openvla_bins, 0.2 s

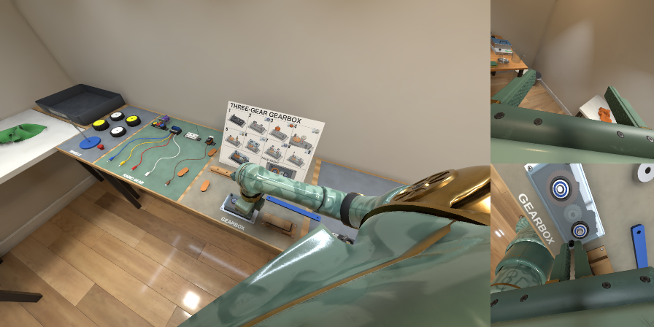R 18 178 615, 0 67 74, 59 -59 54, 8. L -637 208 -145, -97 21 -9, -23 -89 40, 110. Base. Head -31 48. Camera 639, 0 -66 -75

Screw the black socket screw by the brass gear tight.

127 129 127 128 165 170 0 128 128 128 128 128 128 255 128 128 128 128 128
